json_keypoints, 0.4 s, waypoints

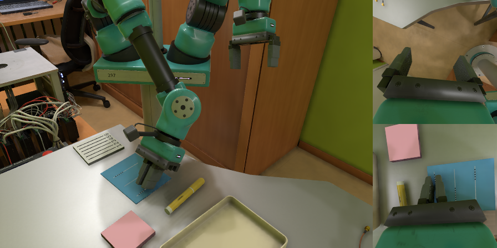R 756 104 25, 54 -38 -75, -58 -82 0, 8. L 517 345 224, 44 6 -90, -53 -79 -31, 94. Camera 1220 231 504, -83 -6 -56, -8 100 1
{"right": {"points": [691.6, 149.1, 114.9, 764.4, 115.1, 24.7, 748.3, 92.3, 24.6]}, "left": {"points": [464.6, 337.8, 332.1, 486.9, 299.7, 206.8, 547.1, 389.9, 241.9]}}

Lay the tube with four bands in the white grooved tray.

{"right": {"points": [691.5, 149.1, 113.8, 763.5, 113.8, 23.6, 749.1, 93.5, 23.5]}}
